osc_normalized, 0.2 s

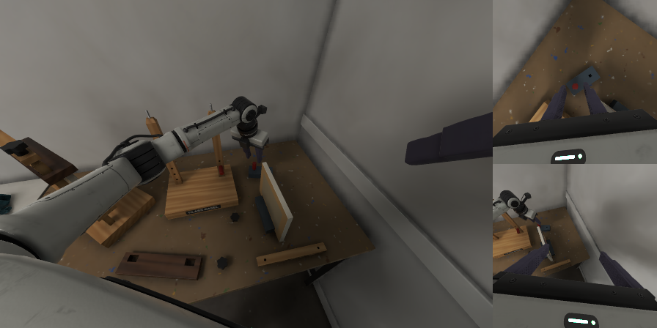R 314 -179 1242, 64 0 -77, 0 -100 0, 128. L 652 133 873, 28 -8 -96, -27 -96 0, 44. Base. Head 16 45. Camera 148 22 1348, 68 19 -71, 28 -96 0

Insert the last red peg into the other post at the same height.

[0.000, 0.000, 0.000, 0.000, 0.000, 0.000, -1.00, 0.019, -0.002, -0.120, 0.000, 0.000, 0.000, 0.32, 0.000, 0.000, 0.000, 0.000, 0.000]
